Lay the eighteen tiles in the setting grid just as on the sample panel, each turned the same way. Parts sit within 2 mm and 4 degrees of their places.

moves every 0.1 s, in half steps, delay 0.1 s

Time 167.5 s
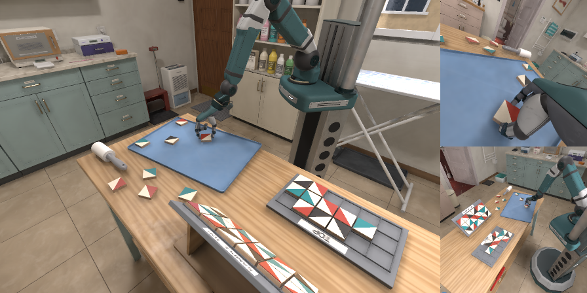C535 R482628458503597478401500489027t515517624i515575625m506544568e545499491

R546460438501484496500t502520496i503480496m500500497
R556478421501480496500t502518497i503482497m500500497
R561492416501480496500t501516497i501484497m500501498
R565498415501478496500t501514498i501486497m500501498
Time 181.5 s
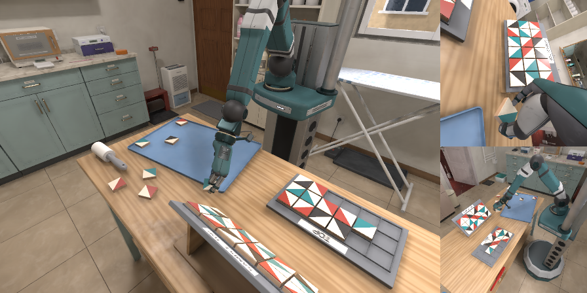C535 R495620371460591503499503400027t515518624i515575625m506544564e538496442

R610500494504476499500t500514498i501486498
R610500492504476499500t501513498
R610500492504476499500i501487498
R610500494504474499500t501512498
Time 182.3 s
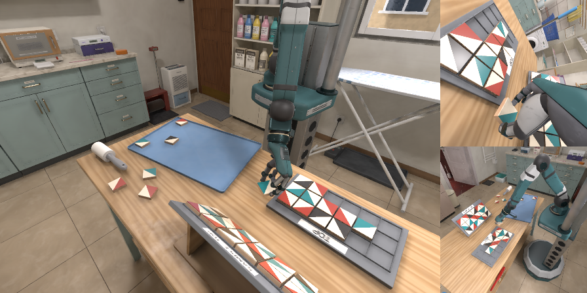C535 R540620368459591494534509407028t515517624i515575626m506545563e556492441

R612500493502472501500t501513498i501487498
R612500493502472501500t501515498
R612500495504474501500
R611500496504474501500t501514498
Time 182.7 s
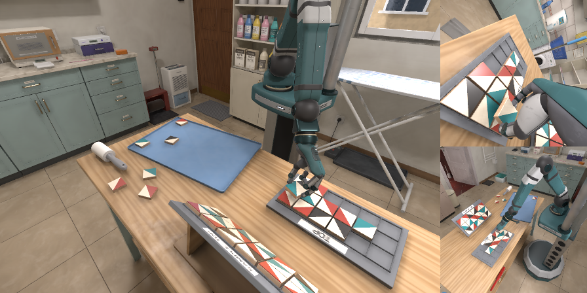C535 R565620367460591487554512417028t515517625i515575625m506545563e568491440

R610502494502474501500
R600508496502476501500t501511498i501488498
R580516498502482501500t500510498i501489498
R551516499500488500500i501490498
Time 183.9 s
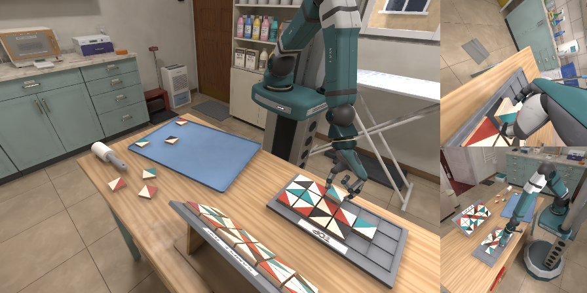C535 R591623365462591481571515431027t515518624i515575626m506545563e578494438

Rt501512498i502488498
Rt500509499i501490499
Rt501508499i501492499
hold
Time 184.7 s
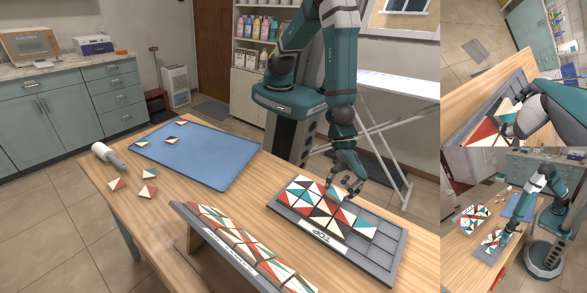C535 R591623365462591481571515431028t516517624i515575626m506545564e578494438

hold
R500500500t500509499i501491499
R500504500501498502500t500513498i501487498
R501510502t501520496i502481496
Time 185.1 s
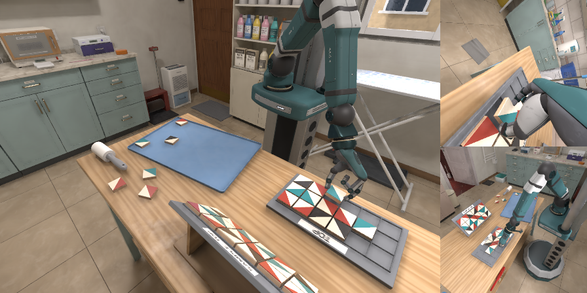C535 R591623365462590481571515431028t515517624i515575625m506545564e578494438

R501514502t501519496m500500499
R501516502t501518497i502482497
R500514500t501516497i501484497
R500512500i501485497
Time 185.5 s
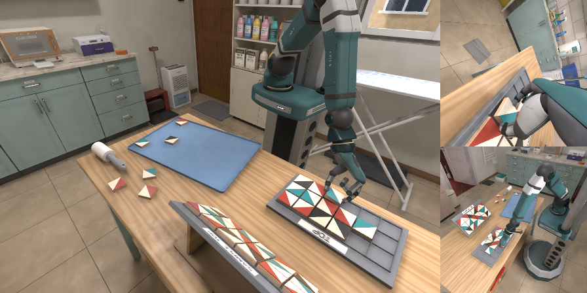C535 R591626365462590481571515431027t515518624i516575626m506545563e579496435

Rt501514498i501486497
Rt500510499i501490499
Rt500503500i500497500
R500498500t500499500i500501500
R500496500t500497500i500503500
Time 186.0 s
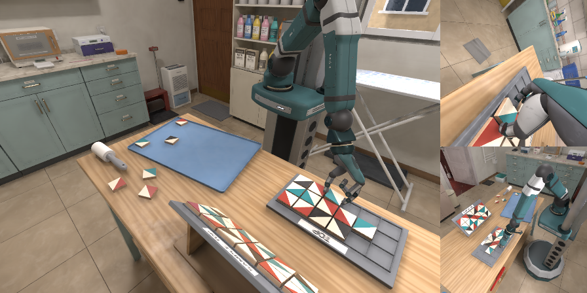C535 R591627365462590481571515431029t515517624i515576626m506545563e579497435

R500496500t500495500i500505500
Rt500493500i500508500m500499505
Rt500496500i500505500m500498507
Rm500498508
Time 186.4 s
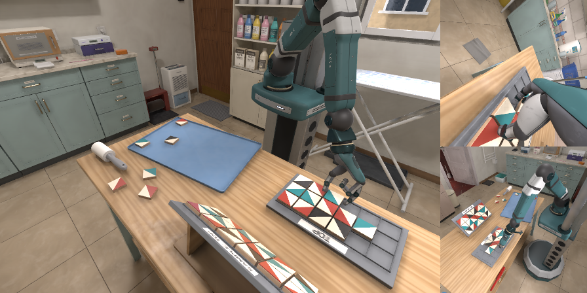C535 R591626365462590481571515431035t515512625i515581626m506544564e579497435

Rm500500506
R496494501t500499500i500501500m500501504
R487472505501506498500m500501503
R476452512503514495500
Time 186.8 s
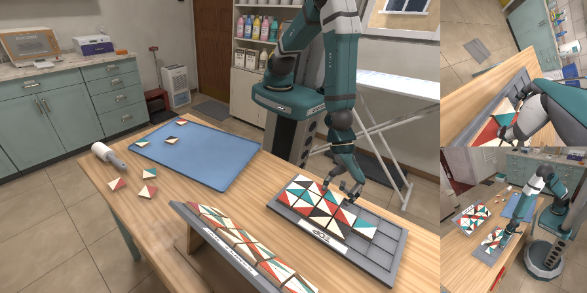C535 R591626365462590481571516431038t515510624i515583626m506543572e579496436

R456456522506524492500
R439474528508532490500
R431488530507534488500
R430494533505536488500
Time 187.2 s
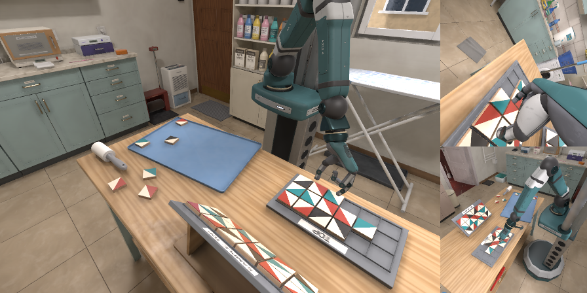C535 R583618370465593490560514421039t515509624i515584626m506544574e574490442

R430498533505536488500
R431500530505536488500
R433500528505536488500
R433498530503536489500
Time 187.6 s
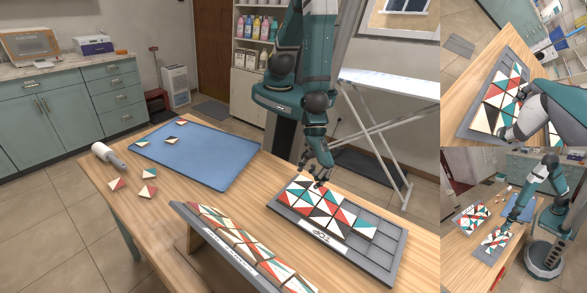C535 R569618377473596502539513409039t515509624i515584626m506544574e568487446

R435498529501536489500
R435500529501536489500
R437500529501536489500
R437500529499534490500
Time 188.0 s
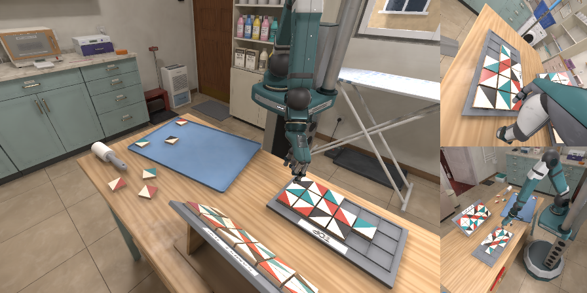C535 R557618384483598509514512402039t515509624i515584626m506544574e562485449

R438500531499536490500
R437498529497536490500
R440498530497536490500
R440500530497536490500
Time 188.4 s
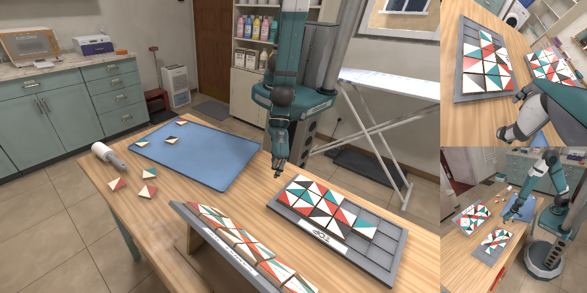C535 R543618391495599511485511402039t515509624i515584626m506544574e556484453

R440500530497536490500
R440500530496536491500
R440500532494536491500
R440500532494536493500
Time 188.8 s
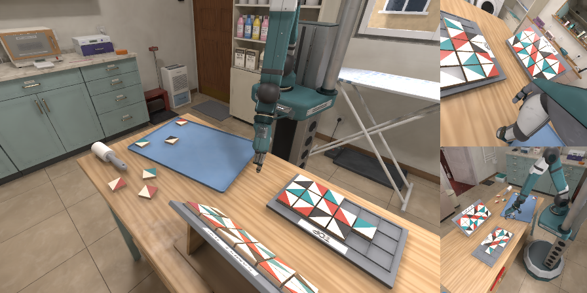C535 R532618397506600508460510409039t515509624i515584626m506544574e551483456

R440500532494536493500
R441500534494536493500
R439500535494536493500
R439500535492536494500
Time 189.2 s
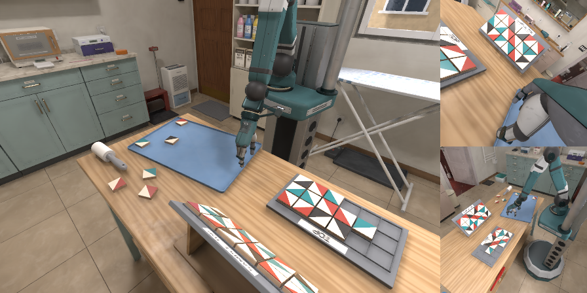C535 R522618402512599502440509420039t515509624i515584626m506544574e547483458

R439500537492536494500
R439500537490536494500
R439500537490536494500
R438502539490536494500
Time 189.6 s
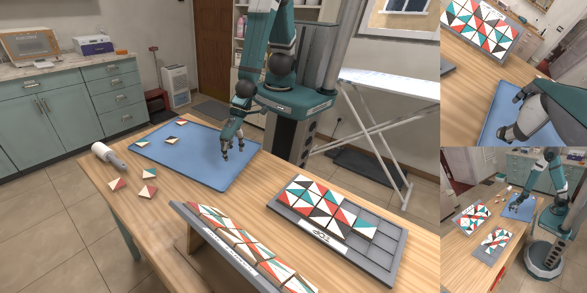C535 R510617409517598491422508438039t515509624i515584626m506544574e542483461

R436500540489536497500
R436500540489534497500
R436502541489534497500
R435502544487536499500
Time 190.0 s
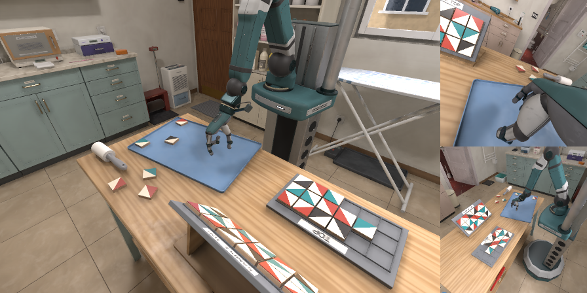C535 R496617417516596478407507463039t515509624i515584626m506544574e536484465

R431500545487536499500
R429500545487536499500
R429502545486534502500
R427502546486534502500
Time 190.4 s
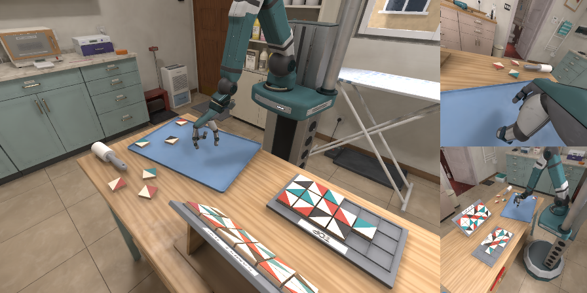C535 R484618424511593466401506485039t515509624i515584626m506544574e531485467

R424500549484534502500
R422500551485534504500
R419502552485534504500
R415502553483534506500
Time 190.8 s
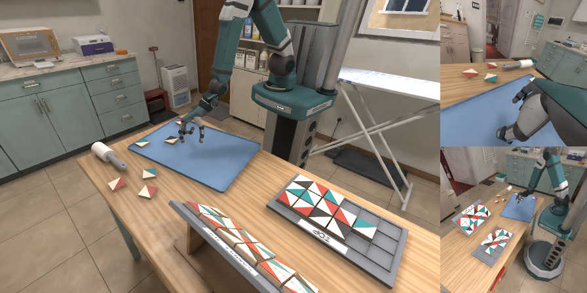C535 R468618433500589454401505510039t515509624i515584626m506544574e524488471

R411502556484534508500
R410502559482532509500
R408502559482532511500
R406504560484530510500
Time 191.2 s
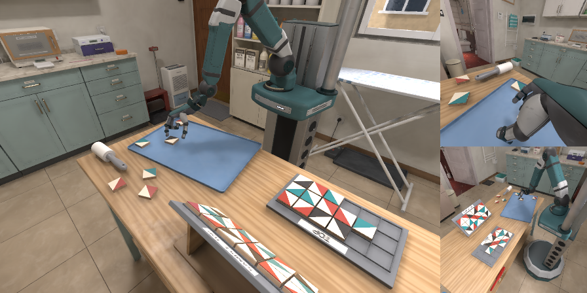C535 R449618443483582445406503533039t515509624i515584626m506544574e515493475

R406504560485528512500
R408504559485526512500
R419510552487522512500
R434514542488516511500
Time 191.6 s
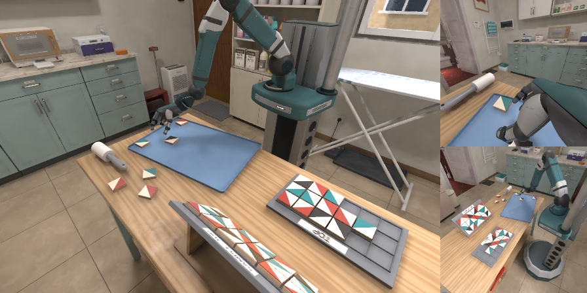C535 R426618456464572441415501553039t515509625i515584626m506544574e503502481

R463512526494510508500
hold
hold
hold
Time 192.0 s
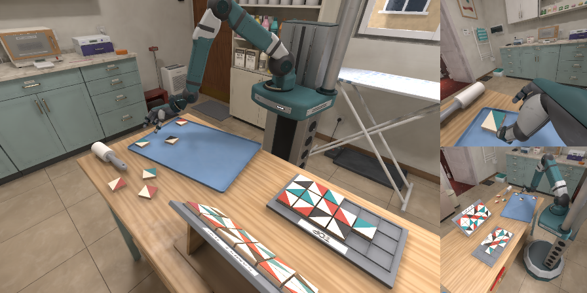C535 R420620460457568440419500558039t515509625i515584626m506544574e500506482

R498500501
hold
hold
hold
R490504484502496499500
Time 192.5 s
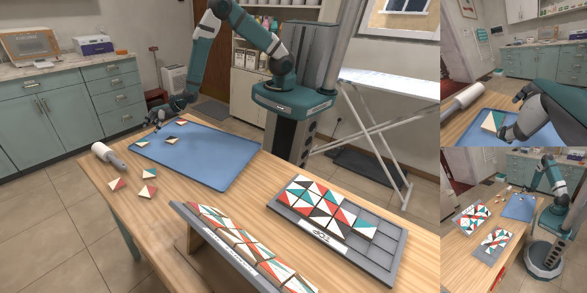C535 R420620461457568440419500558039t515509624i515584626m506544574e500506482

R479510468502494499500
R472518456501492498500
R469524454499492498500
R476532465500494500500
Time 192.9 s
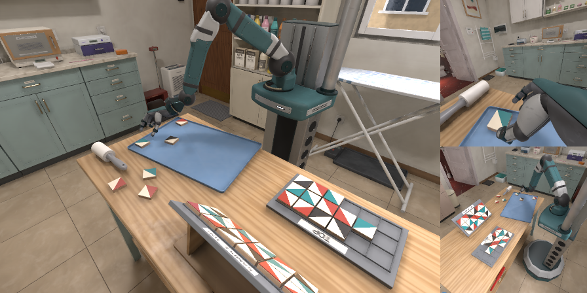C535 R416622455460569439416500555039t515509625i515584626m506544574e499509480

R486536479
R494528491500498500500
R501514498
R513504495497500503500
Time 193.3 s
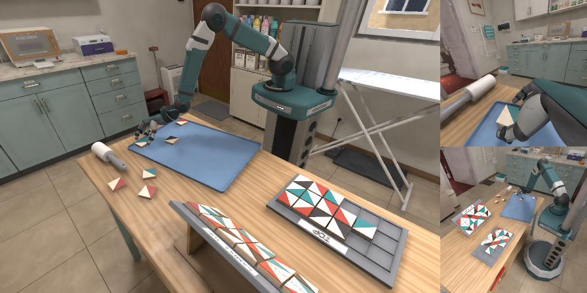C535 R412629449462569438415500552039t515509624i515584626m506544574e495515477

R522500488495500503500
R525502485493500504500
R525502485493500504500
R516502490
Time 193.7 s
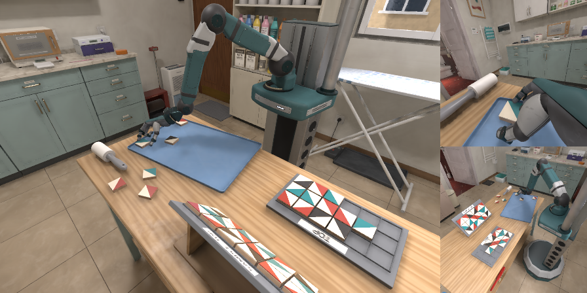C535 R416629447460566436415500552040t515509624i515584626m506544574e495516476

hold
Ri500500499
hold
hold
Ri500499500
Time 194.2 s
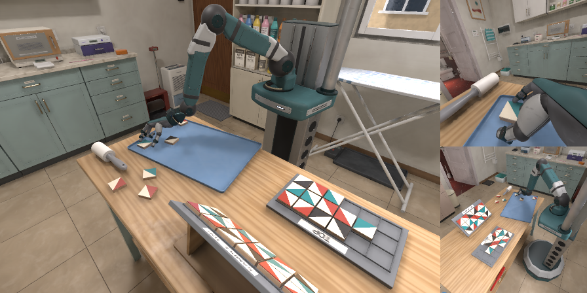C535 R418629446460564435415500552040t515509624i515585625m506544574e495516475

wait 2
R491496506507498496500
R482492511514496492500
R486496510513496493500
R497504503
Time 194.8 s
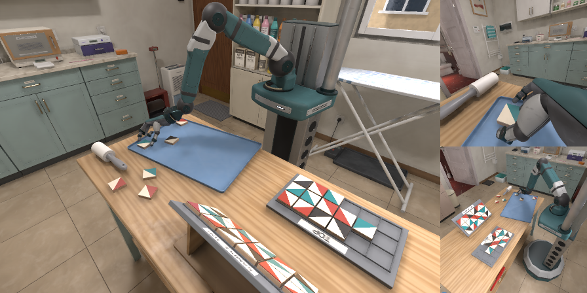C535 R416629448463569438414500551040t515509624i515584625m506544574e495515476

R509504496500498500500
R516502492497500503500
R513500495
hold
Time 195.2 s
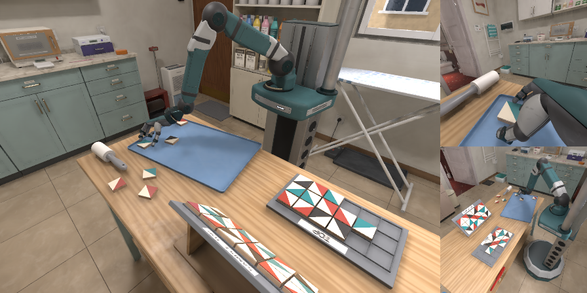C535 R418629447464569438413500550040t515509624i515584625m506544574e496514475

hold
Ri500501501
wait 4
R492500502503500497500t500502500i500498499
R483502506505498497500
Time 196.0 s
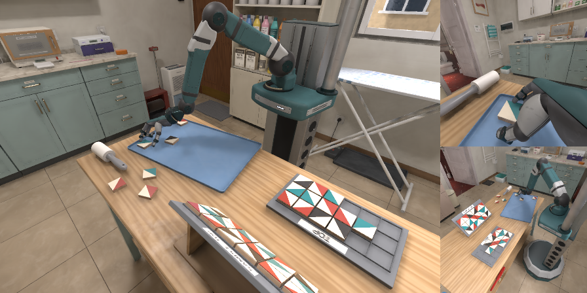C535 R418629447464569438413500550040t515509624i515584626m506544574e496514475

R480506509507498496500t500501500i500501500
R484508508505498497500t500508500i500495500m500500499
R491506504t501513499i501488500m500500497
R499504502t501519498i501482498
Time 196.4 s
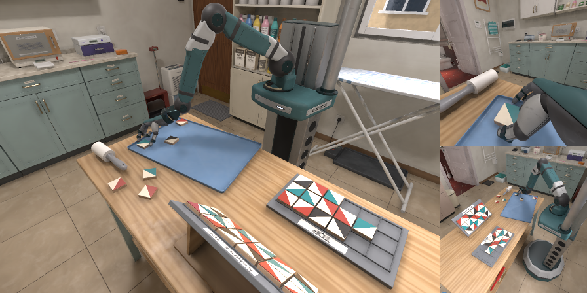C535 R414631448466573440413500549033t515514625i515581626m506544574e495515476

Rt500500499i500498500m500500501
R501502502498502501500t500506499i500493499m500500501
Rt500511498i501487498m500500497
Ri501488498m500500497
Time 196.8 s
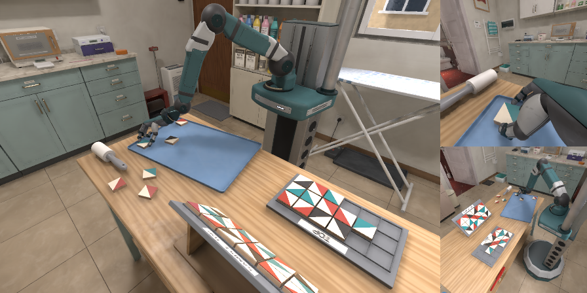C535 R414631449466572440413500550028t516517624i516576625m506544572e495516476

R500500500m500500497
Rt500508499i501492499m500500497
R499500498502498499500t500505500i500495500
R498498499511492495500t500504500i500497500m500500497
R497496497522486488500t499503500m500500499
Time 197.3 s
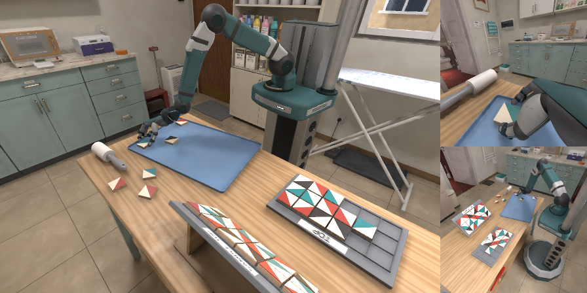C535 R414631449466573440413500549028t516517624i516576625m506544568e495516476

R497498497528480487500t499502500i500498500m500500501
R497498497528478489500m500500502
R495498495526476489500t499502500m500500503
R495498495527476491500t499502500m500500503
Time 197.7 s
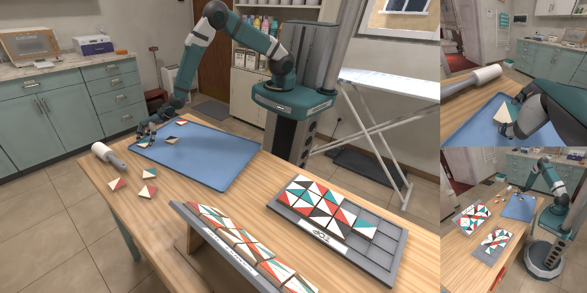C535 R414631449480585451407500538029t516516624i515577626m506544568e496513476

R497498495525474491500i500498500m500500503
R497498495525474493500
R499498496524472496500t499501500
R499498496524472498500m500500501
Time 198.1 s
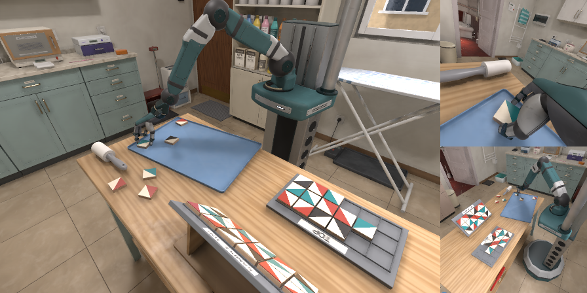C535 R414631448494594468402500517029t515516624i515577626m506544571e497512476

R497498495522472498500
R497498495522472498500m500500501
R499498496523470500500t500502500
R501500496521470503500i500499500
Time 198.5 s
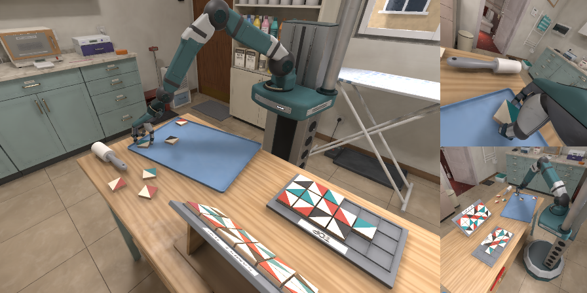C535 R413631448500598482400500499029t515516625i515577626m506544572e497512475

R500500494521472503500
R500500494519470503500
R501500496520470505500
R501500496520470505500
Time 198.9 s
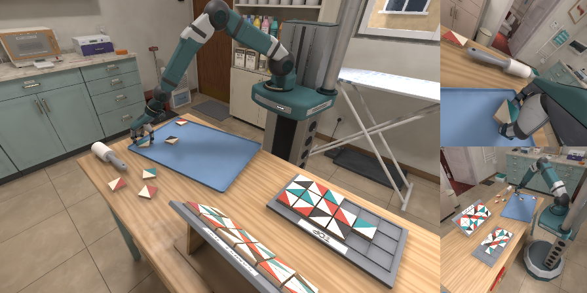C535 R414631448500600498403500477029t515516625i515577626m506544572e497513474

R503500495520470507500
R503500495519470509500
R503500497519472509500
R503500497519472509500
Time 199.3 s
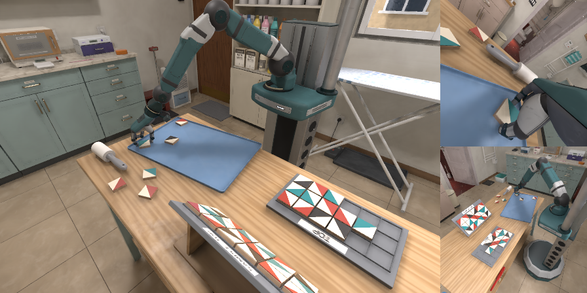C535 R414631447494599512410500456029t515516625i515577626m506544572e498512473

R503500497518472512500
R503502497518472514500
R503502497519472516500
R505502497516474514500t501503499i500497499
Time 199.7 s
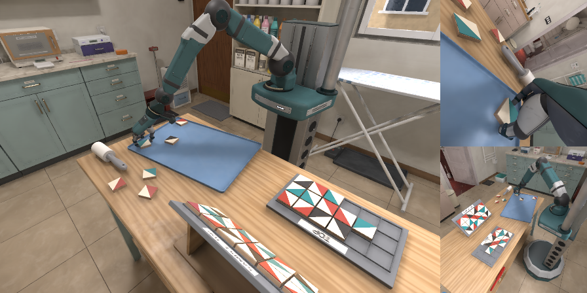C535 R414631447482596523421500438029t515516625i515577626m506544572e498512472

R503498497511484510500t501509499i501491499m500500499
R502492499t502516497i502485497m500500497
R507468496500498500500t502524495i503478495
R520444491500496500500m500500497
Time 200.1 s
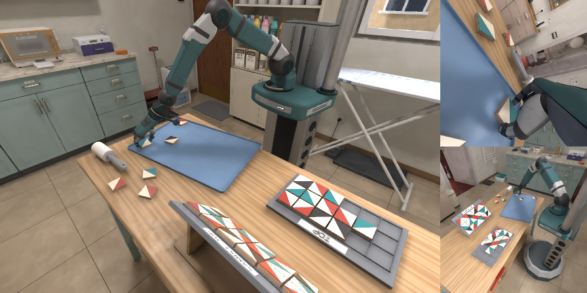C535 R414630447471592528430500429027t515517624i515576626m506544571e499511471

R552446476502492499500t501522495m500500497
R579464463501488498500t501520496i501480495m500500497
R594482455501484498500t501519497i501481496m500500497
R597494454501484498500t502518497i501482496m500500497
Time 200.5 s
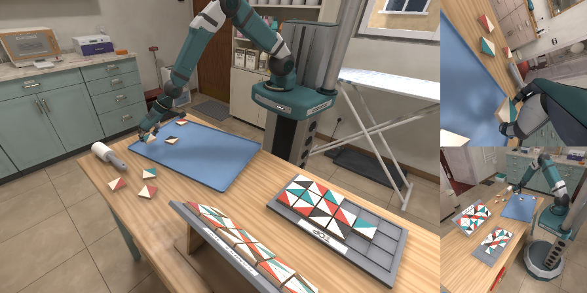C535 R426620441470591527435501424026t515518624i515575625m506544567e510499470

R599500453501482498500t502516497i502484497m500500497
R601502451501480498500t501514498i501486498
R601502451501480498500t501513498i501488498m500501498
R599500451501480498500t500512498i501489498
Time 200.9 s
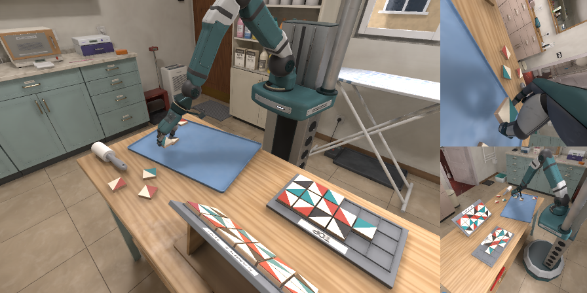C535 R447620431467591524446502416027t515518624i515575626m506544564e518493466

R601500451503478497500t500511498i501489498
R600502449503476497500t500510498i501490498
R600500449501476498500i501489498
R603500450501476498500t501514498i502487498
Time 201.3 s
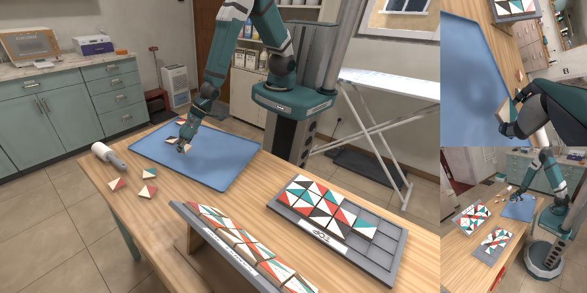C535 R468620421464591520461505408028t515517624i515575625m506545563e527490461

R603500450501474498500t501518497i502484497
R602502448501472498500t501520496i502482496
R602502448501472498500
R602500448501472498500
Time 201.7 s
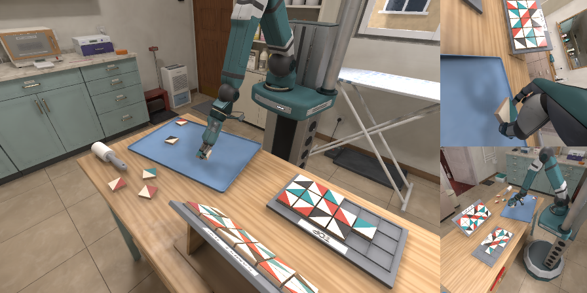C535 R486620412462591515477506403027t515518624i516575625m506545563e534488458

R605500450502470499500t502518497
R605500450502470499500
R605500450502470499500t502517497i502483497
R605500450501470498500
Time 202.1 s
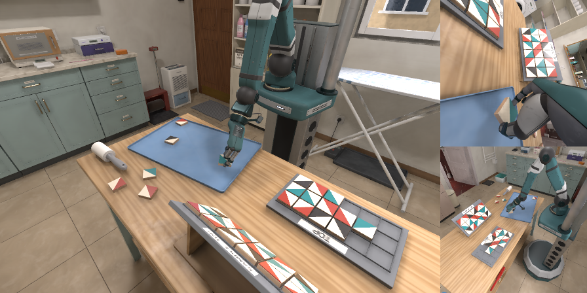C535 R509620401459591507501508400027t515518624i515575625m506545563e545486453

R607502449502470499500t501516497i502485497
R607502449502468499500i501485497
R607500449502468499500t501515497
R607500449502470499500
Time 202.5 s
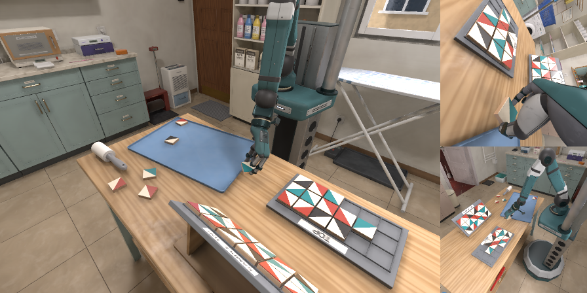C535 R528620392458591500521510403027t515518624i516575625m506545563e551486450

R607500451502470499500
R605502452502472499500
R605500452502472499500
R607500451502472499500
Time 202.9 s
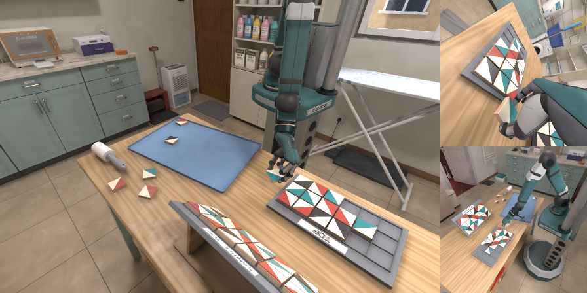C535 R551620380459591492543512411027t515518624i515575625m506545563e562488445

R607500451502474499500
R607500451502476499500
R607500451502476499500
R608500453500476500500
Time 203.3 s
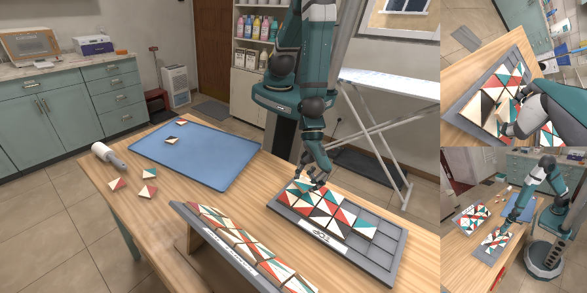C535 R570620371460591487557513419027t515518624i515575625m506545563e569490442

R606500454500478500500
R602504455502480499500
R589512460502482501500
R571520471500486500500
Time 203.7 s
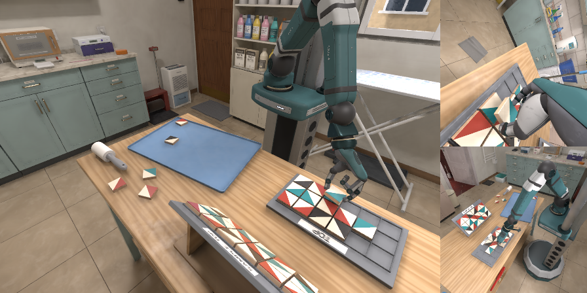C535 R591620361462591482570515430027t515518624i515575625m506545563e578494437

R542514485t501516497
R517504495
R504500501500498500500
R502500501
